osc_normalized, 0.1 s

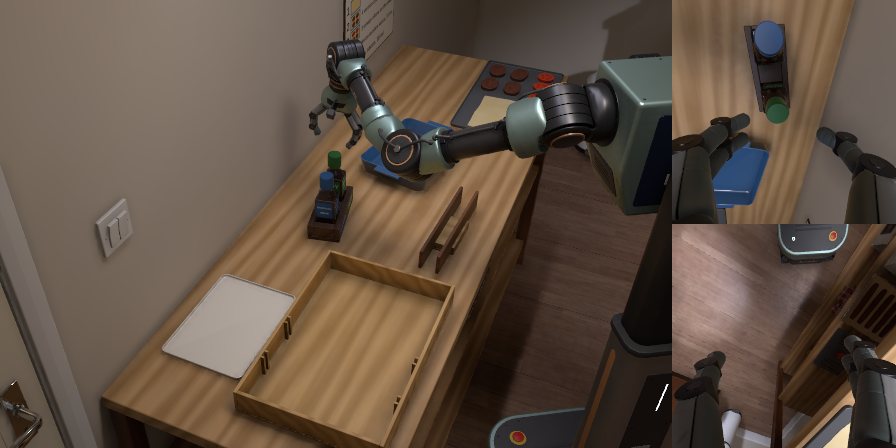R 536 -195 120, 0 0 -100, 0 100 0, 126, tips 0 -75 146, 12 74 147, -12 74 147. L 526 604 229, 12 10 -99, 46 88 15, 73, tips 0 45 143, 12 -45 145, -12 -47 145. Base. Camera -1052 823 1229, 77 -11 -63, -14 -99 0

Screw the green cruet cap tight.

[0.000, 0.000, 0.000, 0.000, 0.000, 0.000, -1.00, 0.000, 0.000, 0.000, 0.000, 0.000, 0.000, 0.000, 0.000, 0.000, -0.007, 0.005, 0.036, 0.094, -0.121, 0.001, -0.18, 0.000, 0.000, 0.000, 0.000, 0.000, 0.000, 0.000, 0.000, 0.000, 0.000, 0.000, 0.000]
